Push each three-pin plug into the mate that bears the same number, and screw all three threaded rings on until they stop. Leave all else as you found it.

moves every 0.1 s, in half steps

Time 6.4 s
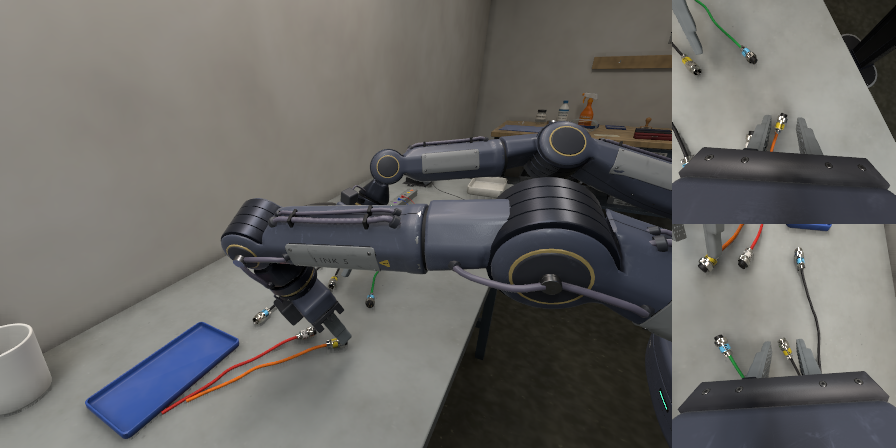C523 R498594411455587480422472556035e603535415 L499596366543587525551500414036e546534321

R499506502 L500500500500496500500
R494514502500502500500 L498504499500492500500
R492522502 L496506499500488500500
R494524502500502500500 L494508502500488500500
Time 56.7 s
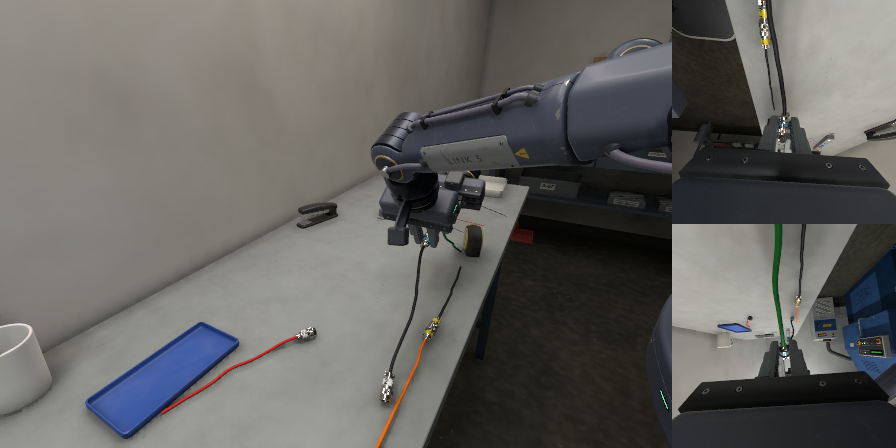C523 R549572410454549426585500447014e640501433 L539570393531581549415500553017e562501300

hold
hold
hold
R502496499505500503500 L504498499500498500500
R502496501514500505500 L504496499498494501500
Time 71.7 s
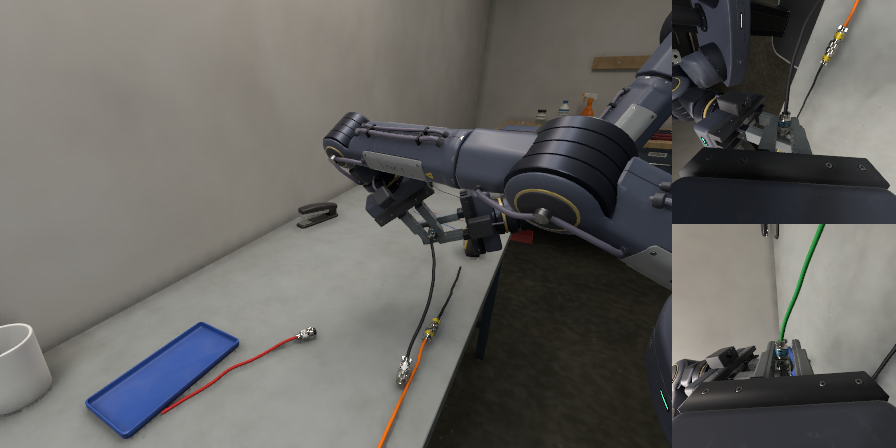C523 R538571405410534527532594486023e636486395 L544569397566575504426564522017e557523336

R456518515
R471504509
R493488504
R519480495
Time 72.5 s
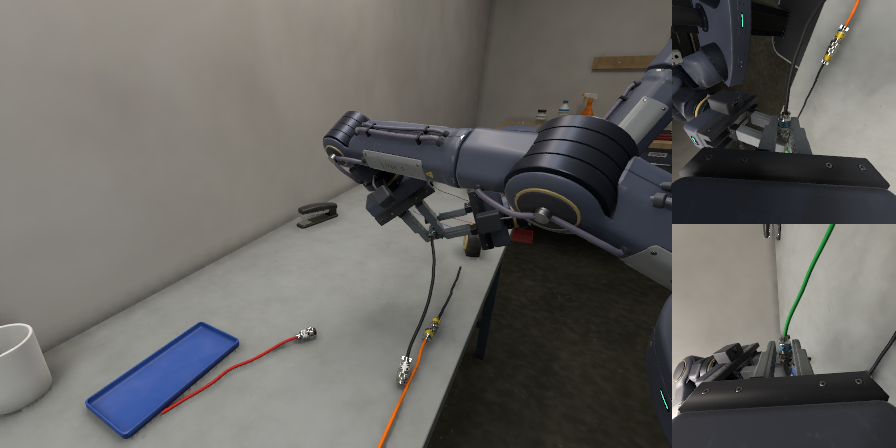C523 R543567403410534527532594486022e640484395 L544568397566575504426564522017e557523336

R512508497
R485518504
R464520511
R454520514e458524497
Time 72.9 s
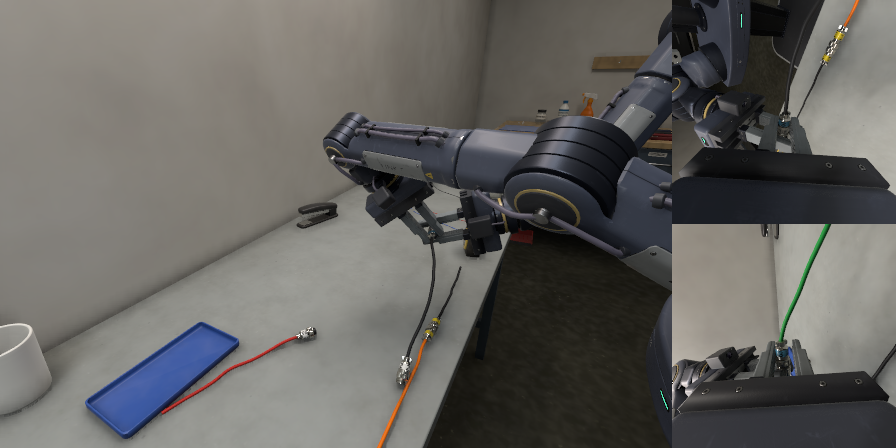C523 R538571405410534527532594486023e636486396 L544569397566575504426564522017e557523336

R456516514
R471504508
R490488503
R517480495
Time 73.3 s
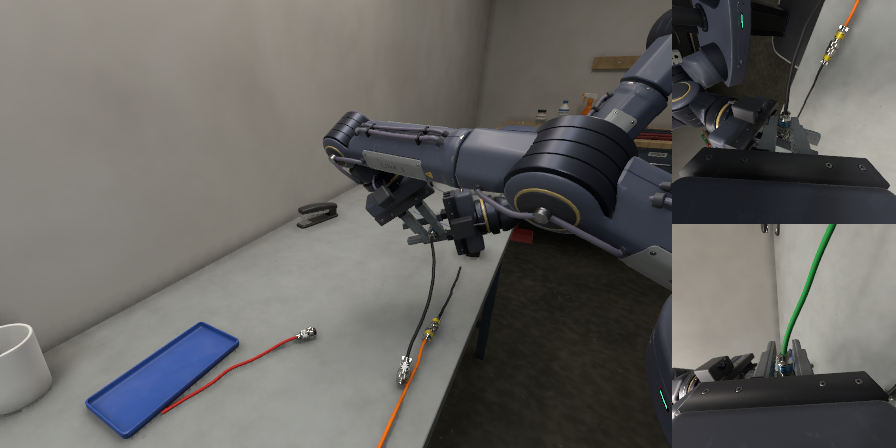C523 R533571406410535527532594486023e632488395 L544568397566575504426564522017e557523336

R541478489
R552478484
R550480485
R532494490
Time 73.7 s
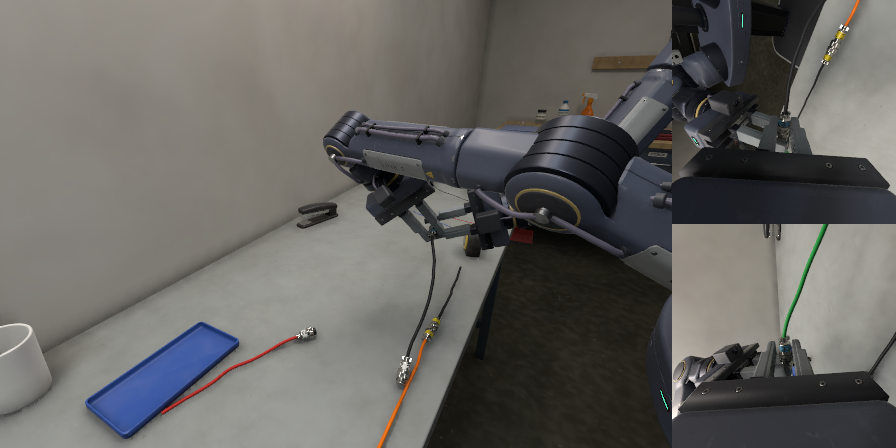C523 R542567404410534527532594487022e640484395 L544568397566575504426564522017e557523336

R511508495
R486518504
R464518511
R452520515
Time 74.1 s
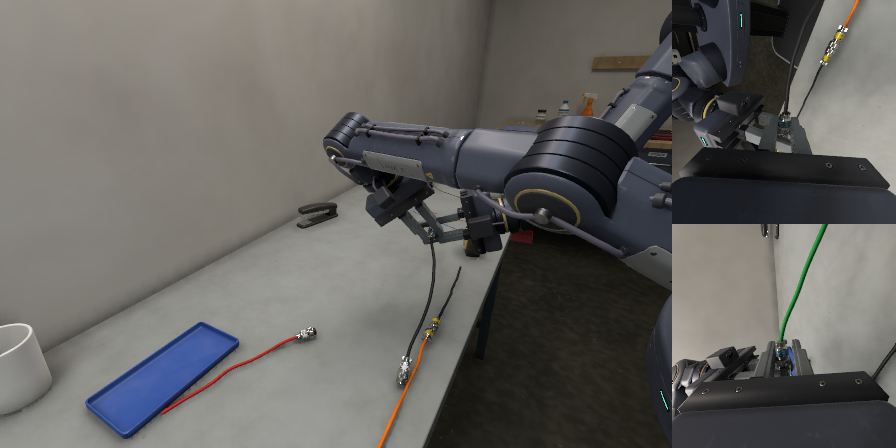C523 R538571405410534527532594486022e636486395 L544569397566575504426563522017e557523336

R454518514
R471504509
R493488504
R519480495
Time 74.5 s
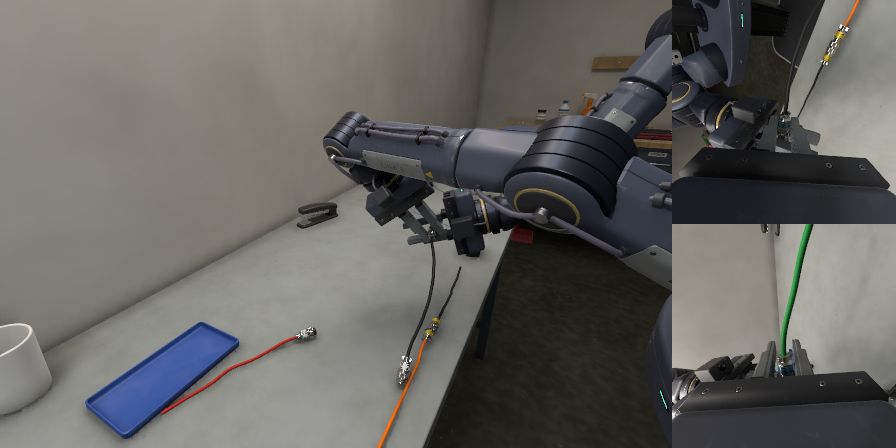C523 R533571406410535527532594486023e632488396 L544568397566575504427564522017e557523336

R540478488
R552478484e539476492
R550480485
R532494490
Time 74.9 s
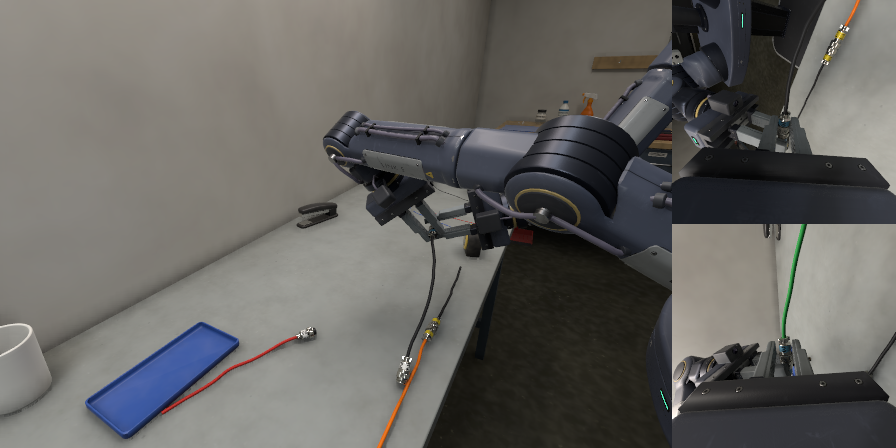C523 R542567403410534527532594487022e640484395 L544568397566575504426564522017e557523336

R511508495
R485518504
R464518511
R454520514
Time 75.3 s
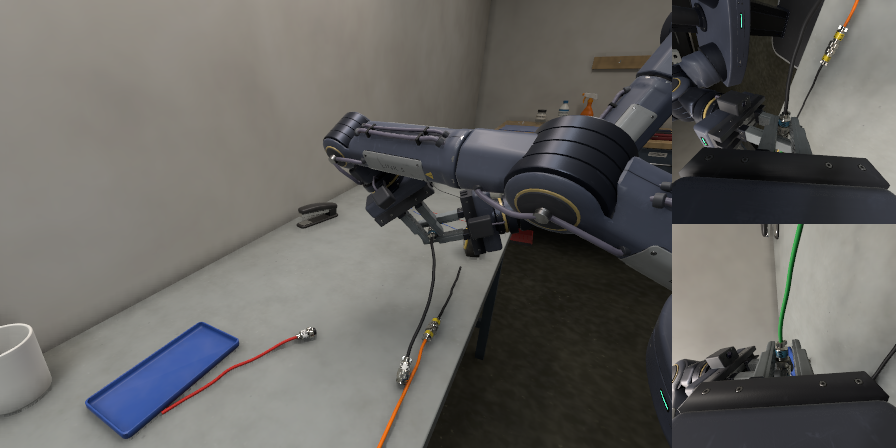C523 R538571405410534527532594486023e636486395 L544569397566575504426564522017e557523336

R456518514
R471504509
R491488504
R519480495
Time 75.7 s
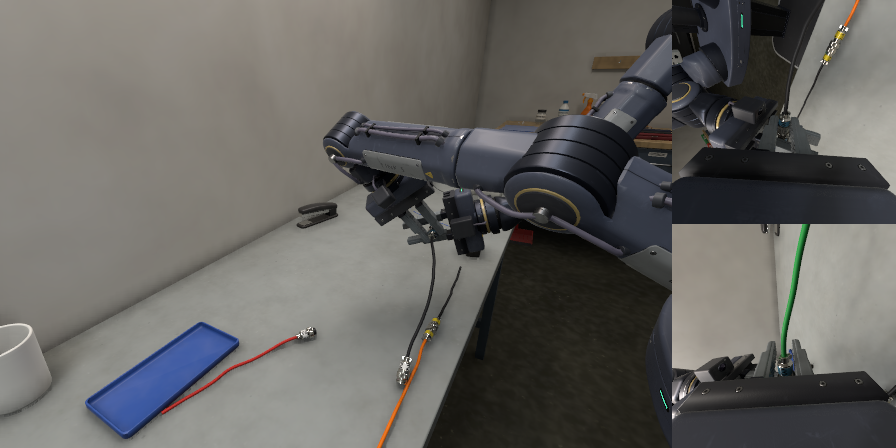C523 R532572407410535527532594486022e632488395 L544568397566575504426564522017e557523336

R540478488
R550478485
R550480485
R534492489
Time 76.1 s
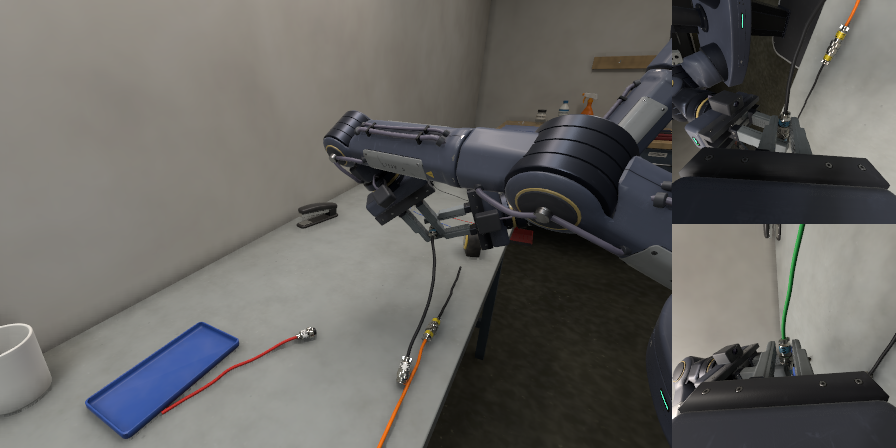C523 R542567404410534527532594487023e640484395 L544568397566575504426564522017e557523336

R513508495
R484518502
R462518512e462520496
R454520514
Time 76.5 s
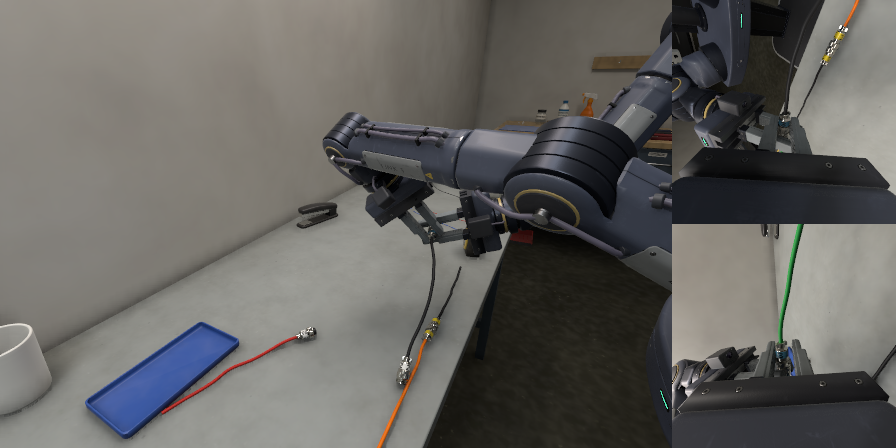C523 R537571405410534527532594486023e636486395 L544569397566575504426564522017e557524336

R456518514
R471504509 L504496499500500500500
R492488502
R519478495
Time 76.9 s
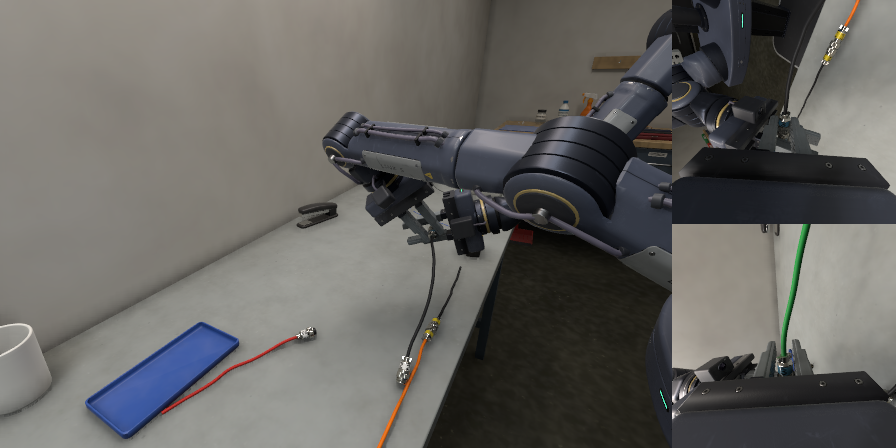C523 R533571406410535527532594486023e632488395 L544568397566575504427564522017e557523336

R540478488
R550480485
R547484484
R530490490
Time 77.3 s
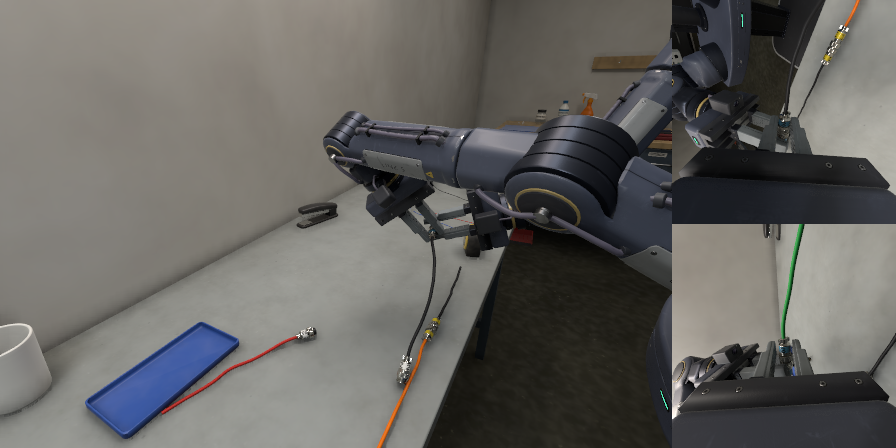C523 R542568403410534527532594487022e639484395 L544568397566575504426564522017e557523336

R510500497
R502502499
hold
R502498499500500500478
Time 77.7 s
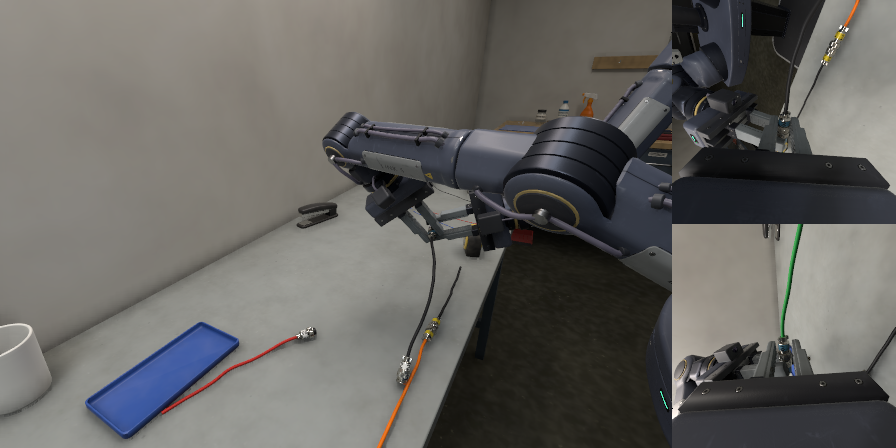C523 R542568403410534527532594486022e640484395 L544569397566575504426564522017e557524336

hold
hold
hold
hold
